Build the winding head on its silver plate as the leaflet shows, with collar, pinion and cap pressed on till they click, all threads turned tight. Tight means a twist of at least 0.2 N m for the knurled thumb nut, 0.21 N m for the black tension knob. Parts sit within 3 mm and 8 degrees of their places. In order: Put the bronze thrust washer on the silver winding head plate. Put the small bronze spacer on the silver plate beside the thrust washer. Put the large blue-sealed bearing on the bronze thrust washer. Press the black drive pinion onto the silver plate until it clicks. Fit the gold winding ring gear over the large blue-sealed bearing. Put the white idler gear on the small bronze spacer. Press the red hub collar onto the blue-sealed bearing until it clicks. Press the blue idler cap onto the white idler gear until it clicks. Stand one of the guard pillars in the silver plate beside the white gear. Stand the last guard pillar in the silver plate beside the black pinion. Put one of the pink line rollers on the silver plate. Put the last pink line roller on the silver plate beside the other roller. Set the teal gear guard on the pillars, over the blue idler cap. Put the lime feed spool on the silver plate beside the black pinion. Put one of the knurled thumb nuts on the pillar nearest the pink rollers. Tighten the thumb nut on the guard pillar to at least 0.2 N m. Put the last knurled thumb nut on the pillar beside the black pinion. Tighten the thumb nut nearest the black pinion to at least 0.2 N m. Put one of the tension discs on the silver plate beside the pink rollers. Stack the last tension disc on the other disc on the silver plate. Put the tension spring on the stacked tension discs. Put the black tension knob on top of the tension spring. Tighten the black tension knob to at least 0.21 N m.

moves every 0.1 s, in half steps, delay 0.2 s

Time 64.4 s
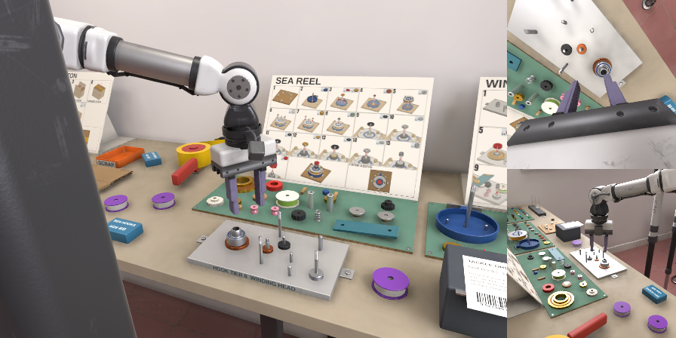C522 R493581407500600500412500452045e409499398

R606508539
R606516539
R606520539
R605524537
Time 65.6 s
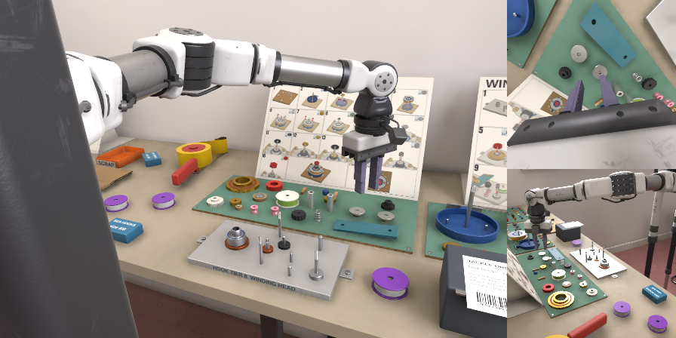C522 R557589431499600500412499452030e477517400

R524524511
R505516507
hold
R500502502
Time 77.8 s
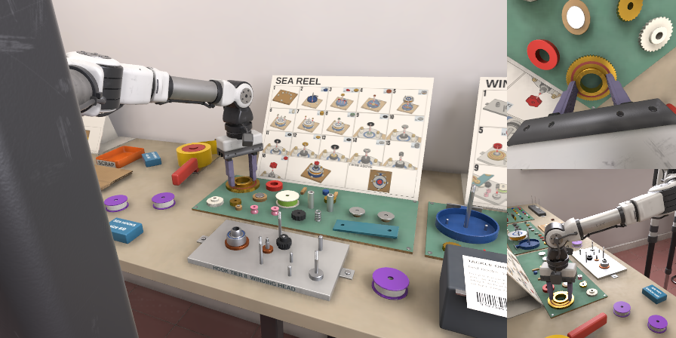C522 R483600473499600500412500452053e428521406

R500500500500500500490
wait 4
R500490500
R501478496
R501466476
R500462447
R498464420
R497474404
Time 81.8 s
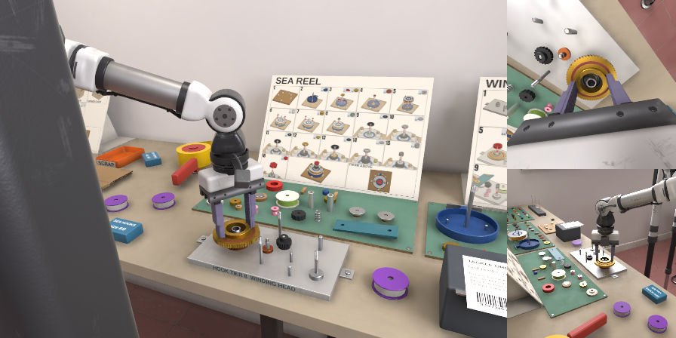C522 R482595403500600500412500452053e399504394

R500510500
R500508500
R500506500
hold
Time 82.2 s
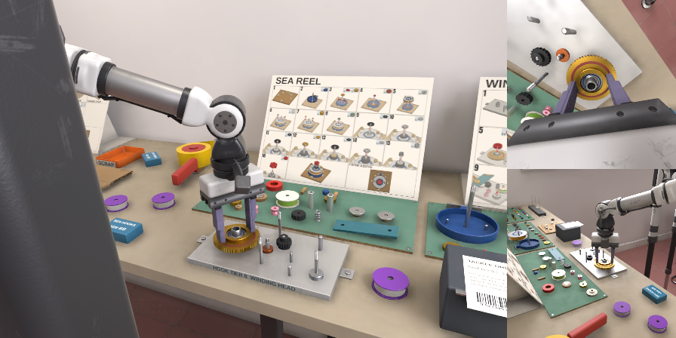C522 R482597403500600500412500452053e399505395

hold
R500500500500500500510
R500500500500500500508
hold
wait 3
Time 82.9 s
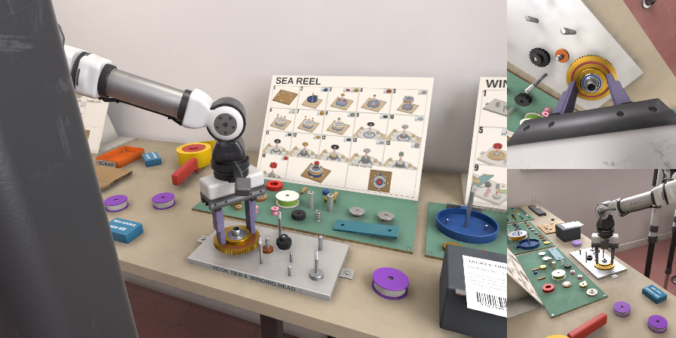C522 R482598403500600500412500452061e399505395

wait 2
R498490500
R497480504
R491474527
R483478554
R476486579
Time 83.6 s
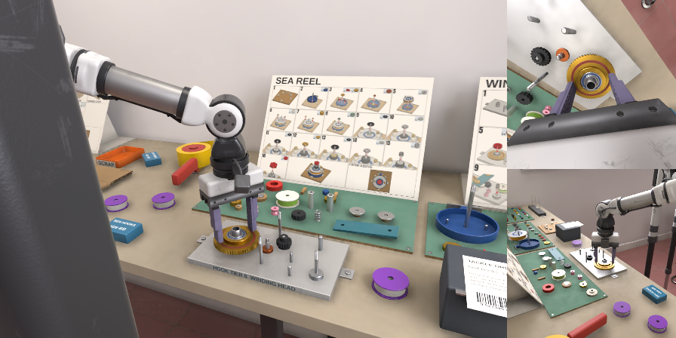C522 R482595404500600500412500452061e398503394

R469494594500500500473
R466498601
R465500603
R468500602
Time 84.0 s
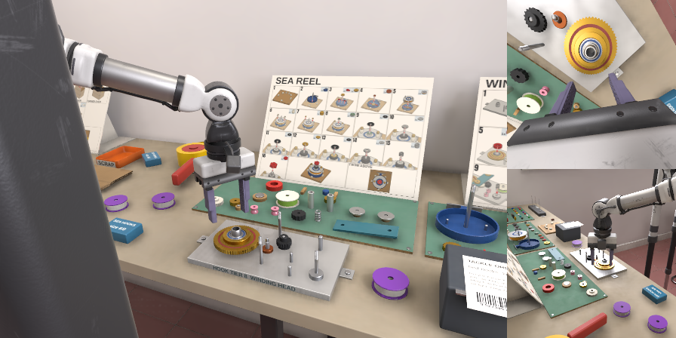C522 R476592420500600500412500452061e396504393

R468500600
R472502592
R475506577
R484512548
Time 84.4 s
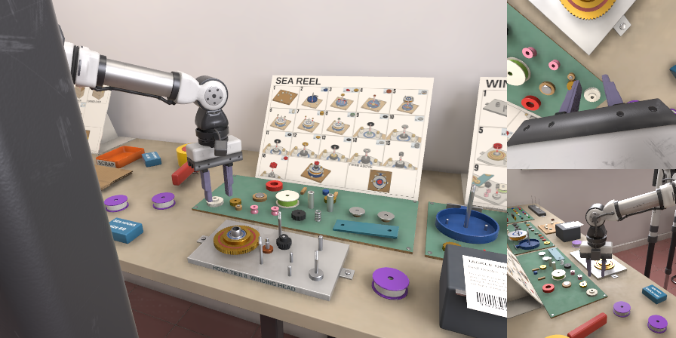C522 R470592441500600500412500452034e398507395

R491516523
R499514506
hold
hold
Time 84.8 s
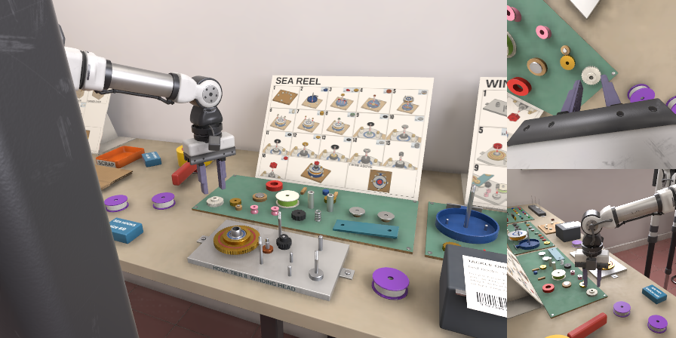C522 R467595450500600500412500452034e400510396

hold
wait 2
R500504500
R500510500
R502520500
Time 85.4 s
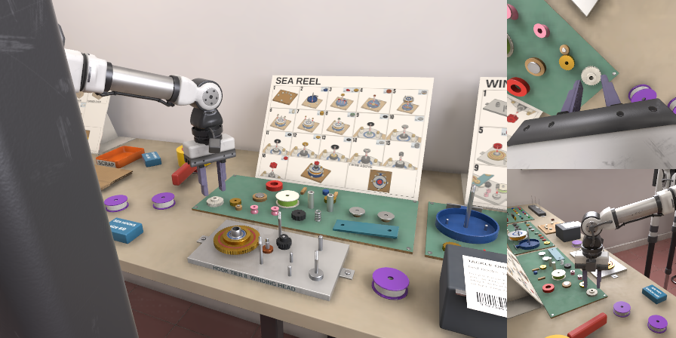C522 R467595450500600500412500452034e400510396

R502524500
R500522500
R498516500
hold
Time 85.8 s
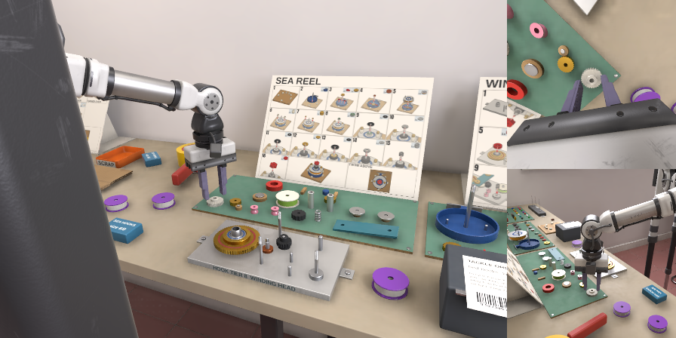C522 R467600450499600500412500452034e401512396

hold
hold
R500500500500500500466
hold
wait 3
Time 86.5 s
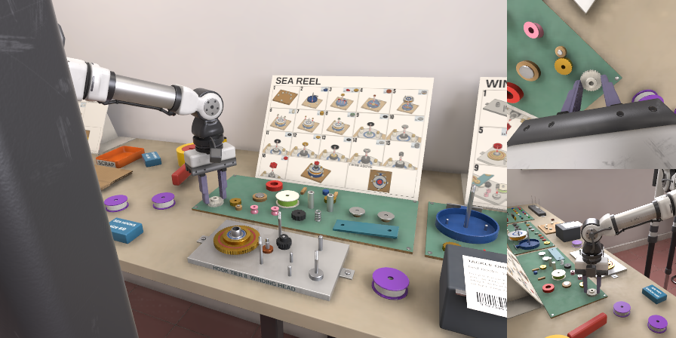C522 R467601450499600500412500452034e401513396

hold
hold
hold
hold
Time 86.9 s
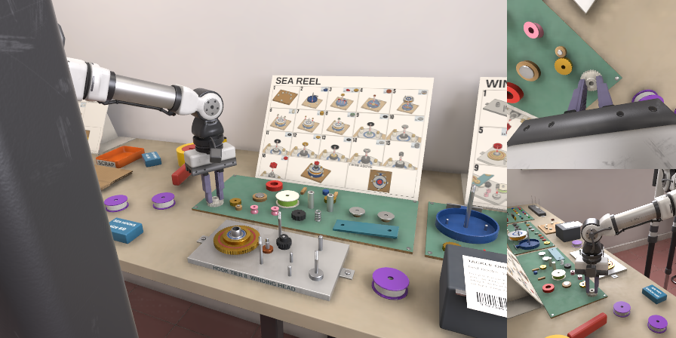C522 R467601450500600500412500452019e401513396

hold
R500490500
R503478496500498500500
R515468476500488500500
R528466452500476500500
R541472429500466500500
R548480412500462500500
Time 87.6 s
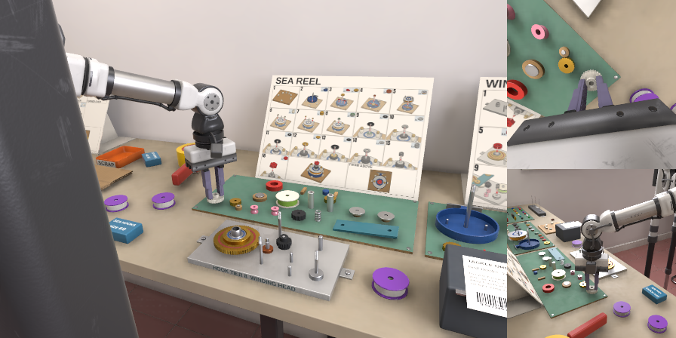C522 R469596446500600500415500447019e400509396

R552484404498458500500
R554486403498454500500
R554486403498452500500e515484505
R554486403498452500500e523488509
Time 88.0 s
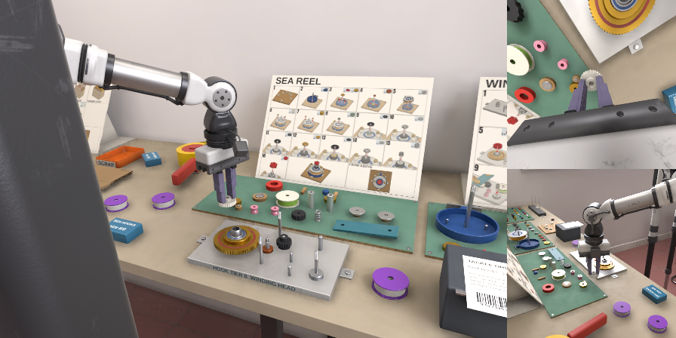C522 R478592429500600501433500426019e401503395

R554486405498454500500e528490512
R553486407500454500500
R550490412500456500500
R541496425498460500500
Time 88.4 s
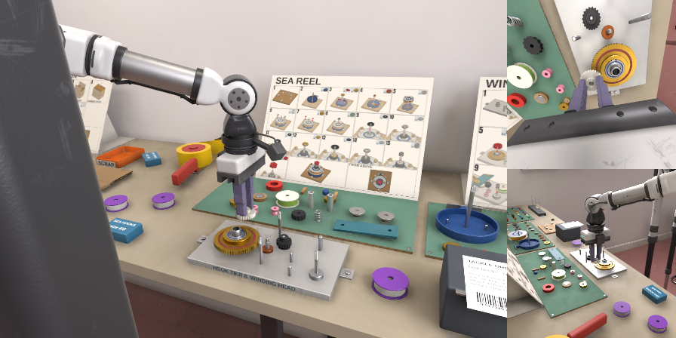C522 R489589409500600500461500408019e407500398

R526508452498468500500
R510518480500476500500
R503516496
R500506500500496500500
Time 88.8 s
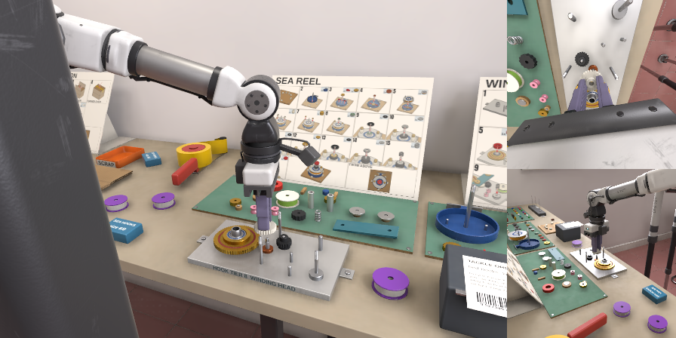C522 R496589396499600500486500401019e413500400

R500500500
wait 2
R500502500
R500504500
R500508500
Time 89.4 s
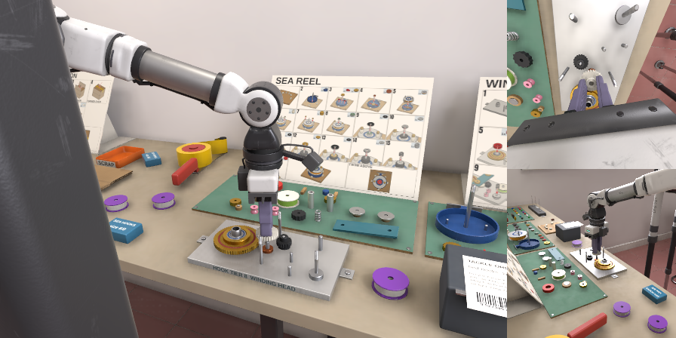C522 R497591396499600500489500401019e413500400

R500510500
R500512500
R500512500
R500512500
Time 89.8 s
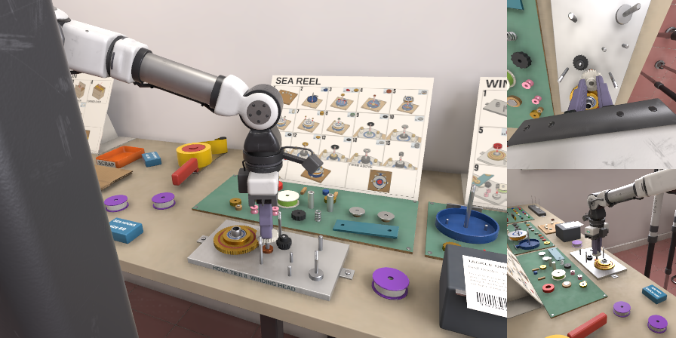C522 R497592396499600500489500401019e413502400

R500512500
R500512500
R500512500
R500512500
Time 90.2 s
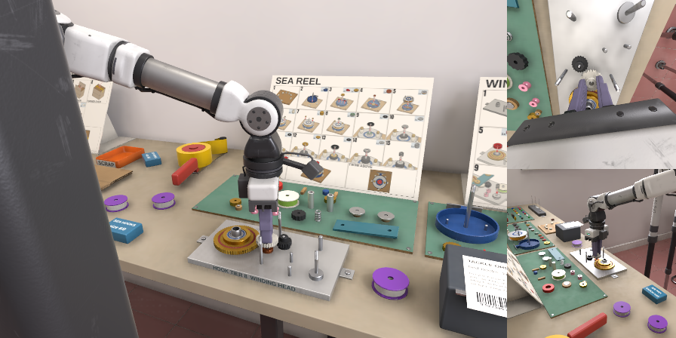C522 R497595396499600500489500401019e413503401

R500512500
R500510500
R500506500
hold
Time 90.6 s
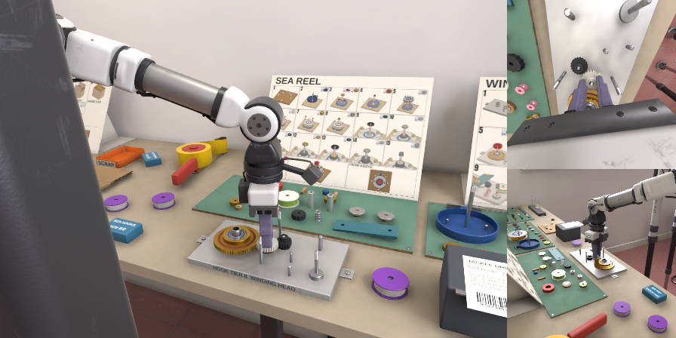C522 R497597396499600500489500401019e414504401

hold
R500500500500500500510
R500500500500500500508
hold
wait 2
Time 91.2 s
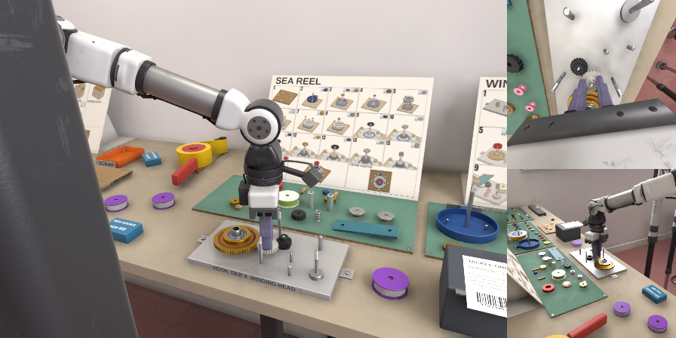C522 R497598396499600500489500401028e414504401

hold
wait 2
R500490500
R501476504
R502462523500504500500
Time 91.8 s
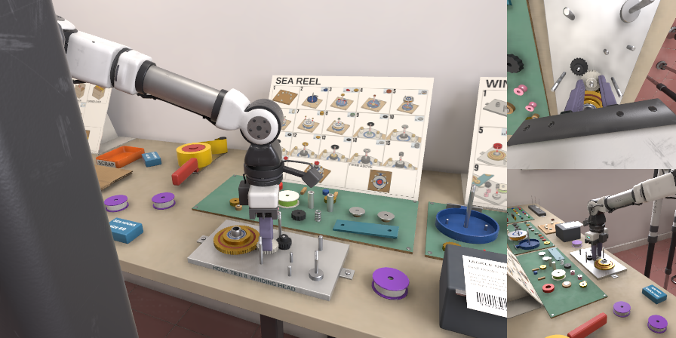C522 R497596396499600500489500401027e414504401

R505460548500508500500
R509472577500510500500
R511488598500512500500
R511500608500512500500
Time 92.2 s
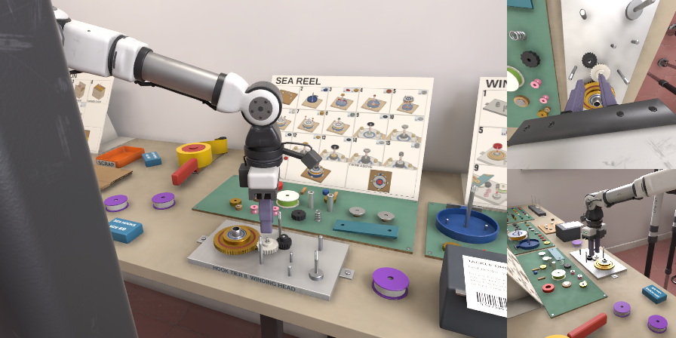C522 R498590405499600500485500401027e413501400

R511506610500514500531
R511508610500514500500
R511508610500514500500
R511508610502514500500
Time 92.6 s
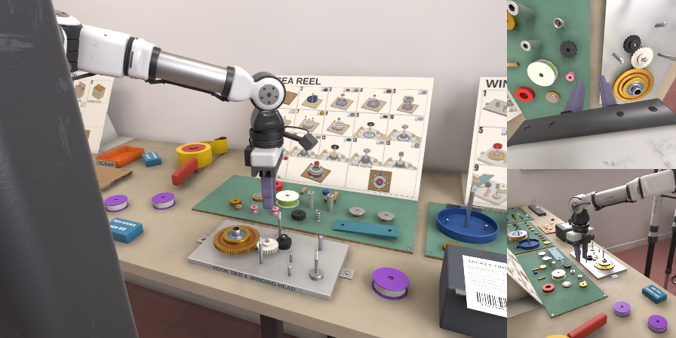C522 R500591430499600500474499403029e418505403

R511510610502516500500
R511508610502516500500
R511508608502514498500
R511510598502512498500
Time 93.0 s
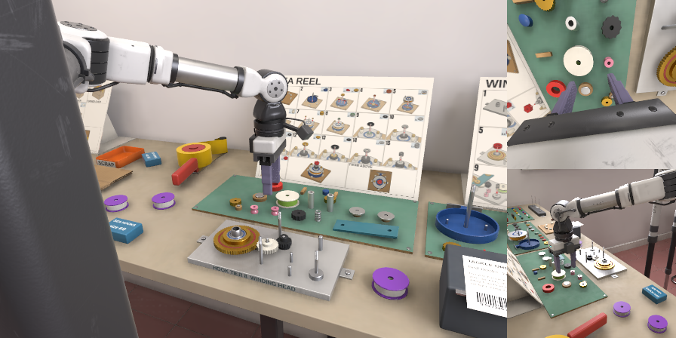C522 R502592450499600500465499406058e428511405

R510514584502512500500
R508516555502510500500
R503518527502508500500
R500514508
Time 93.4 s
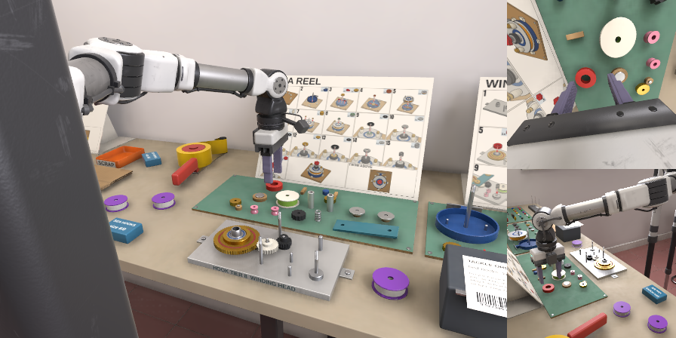C522 R504595467499600500457499410058e440517407

hold
hold
hold
R500504500
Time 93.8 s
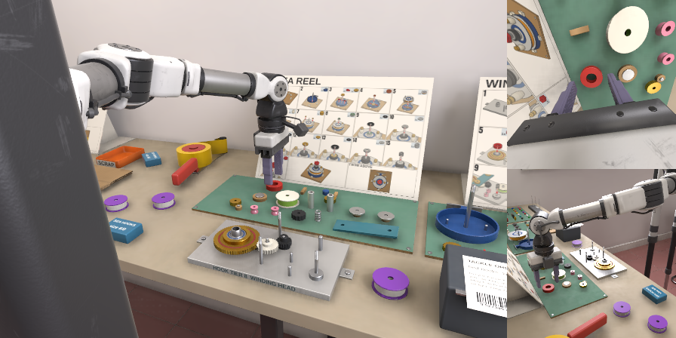C522 R504596468499600500456500410058e441518407

R500510500
R502520500
R502524500
R500522500
R498516500
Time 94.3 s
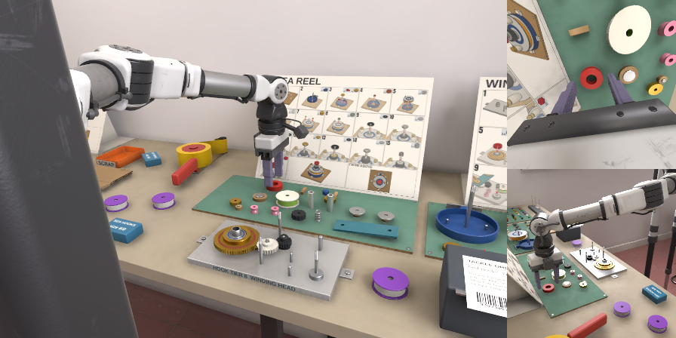C522 R504599468499600500456500410058e442520407

hold
R500504500
hold
R500500500500500500460
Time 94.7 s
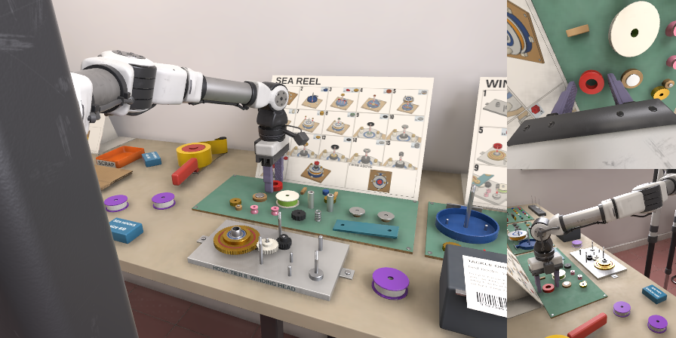C522 R504602468499600501456500410058e442521407

R500498500500500500460
R500498500500500500460
R500500500
R500500500500500500460
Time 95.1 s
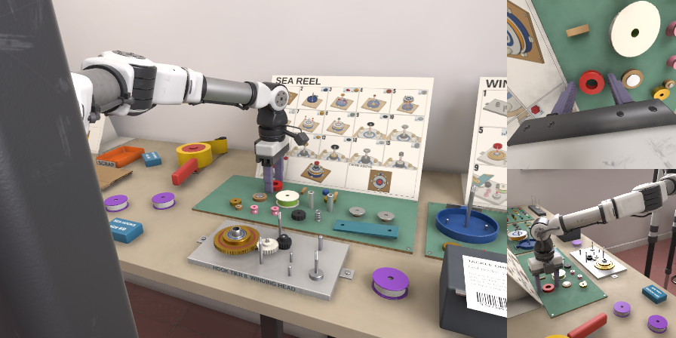C522 R504602468499600501456500410048e442521407

R500500500500500500490
R500500500500500500490
R500500500500500500490
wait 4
R500490500
R499478496
R492466480
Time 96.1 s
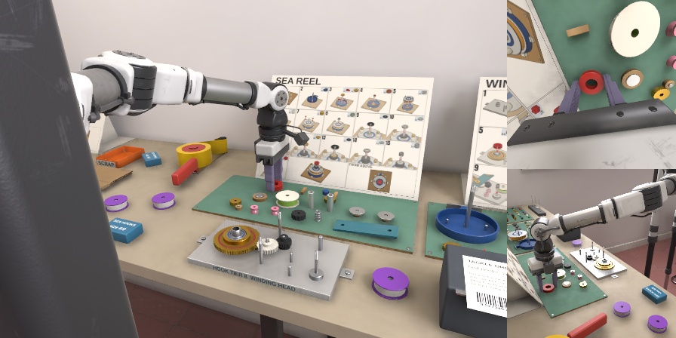C522 R504600468499600501456500410043e442521407

R486462456
R477466432
R471476411
R465484401
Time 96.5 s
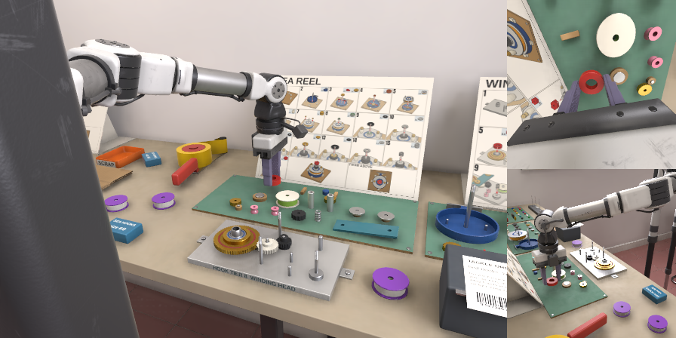C522 R502594460499600501456501410043e432514406

R465488399
R465488399
R465488397
R465486397
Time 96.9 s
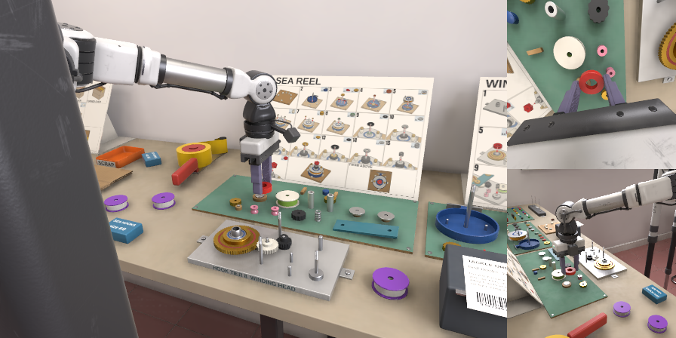C522 R494591440499600501456501410043e416508402

R467488398
R467488400
R466488402
R469492410
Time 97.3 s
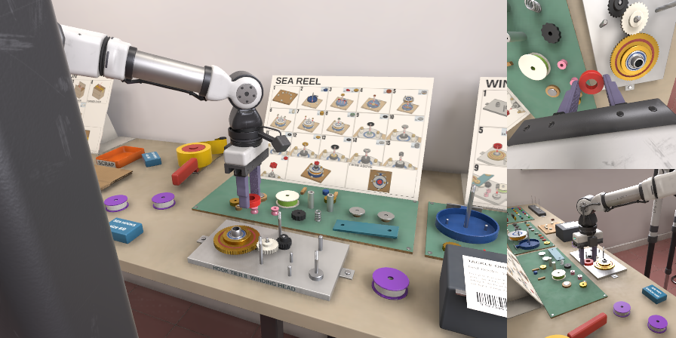C522 R486589416499600501456501410043e405502397

R474498424
R485510452
R494518478
R499516496
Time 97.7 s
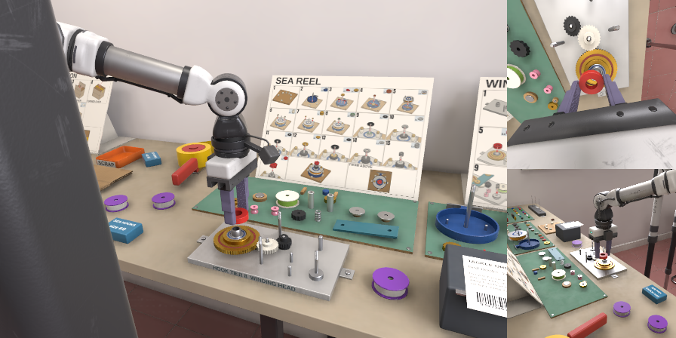C522 R482588403499600501456500410043e399498393

hold
R500500500
hold
hold
hold
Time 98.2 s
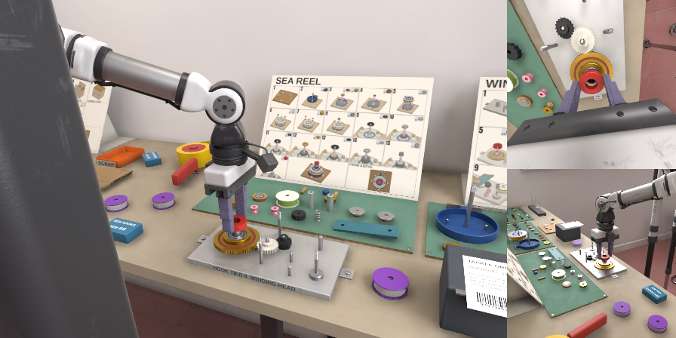C522 R482590403499600500456500410043e399499393

hold
R500502500
R500506500
R500510500
R500512500
R500512500
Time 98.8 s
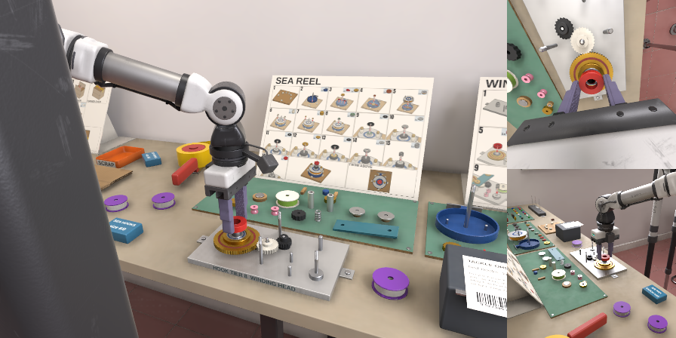C522 R482592403499600500456500410043e399500394

R500512500
R500512500
R500508500
hold
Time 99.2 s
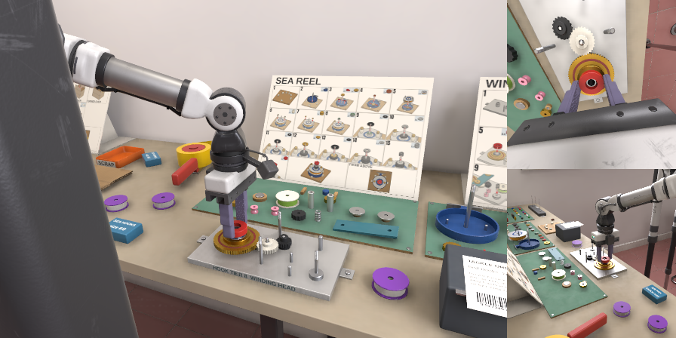C522 R482594403499600500456500410043e399502394

hold
R500508500
R500516500
R500522500
R500528500
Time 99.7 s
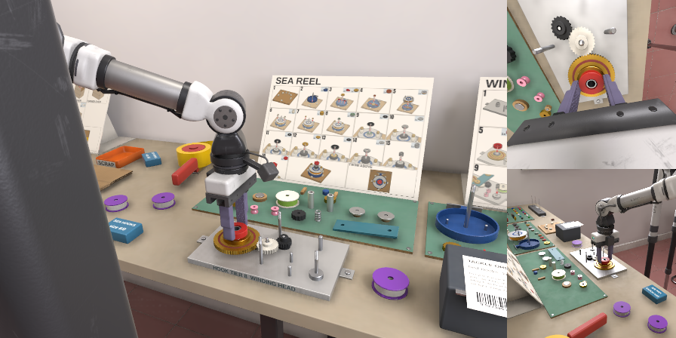C522 R482595403499600500456500410043e400502394

hold
hold
R500510500
R500502500
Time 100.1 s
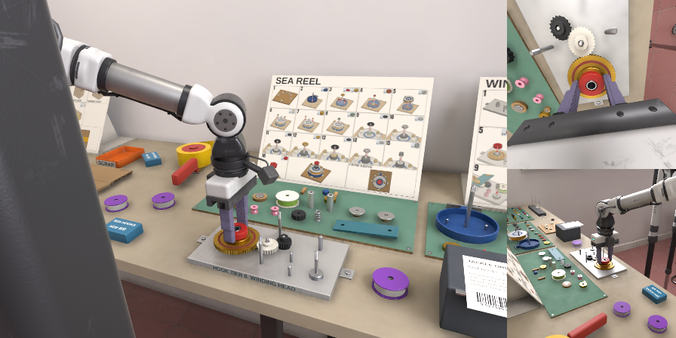C522 R482596403500600501456500410043e400503395

R500496500
R500490500
hold
hold
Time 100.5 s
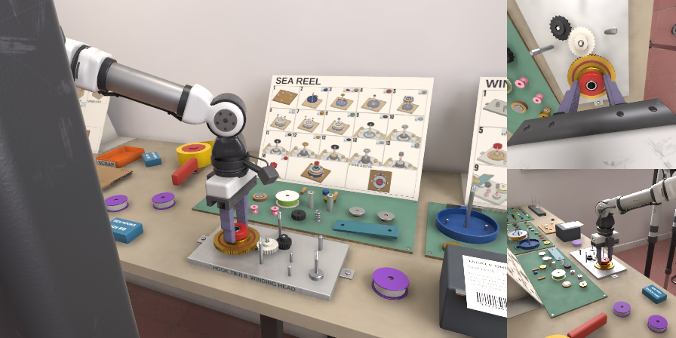C522 R482596403499600500456500410043e400502395

R500498500
hold
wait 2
R500500500
hold
